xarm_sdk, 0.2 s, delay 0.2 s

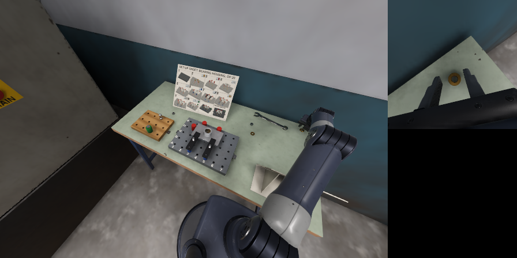R 809 -213 32, 47 -17 -86, -35 -94 0, 44. Base. Head 28 52. Camera 8 187 698, 54 28 -79, 46 -89 0
arm.set_servo_cartesian([808.8, -213.2, 32.4, -179.8, -30.2, -20.4])
arm.set_gripper_position(337)
base.move(0.0, 0.0, 0.0)
head.move(27.6, 52.4)

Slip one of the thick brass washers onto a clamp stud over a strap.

arm.set_servo_cartesian([810.0, -213.6, 24.4, -179.7, -30.2, -20.4])
base.move(0.1, 0.1, 0.0)
head.move(27.5, 52.4)
